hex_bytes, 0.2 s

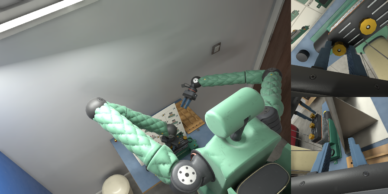R 142 1434 1086, -52 50 -69, -48 50 72, 35. L 23 1483 782, 0 100 -1, 92 0 -40, 32. Base. Camera 1636, -8 76 64, 99 10 0

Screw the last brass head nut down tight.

806801806800800800AD87F97F280080080131EB57800800800
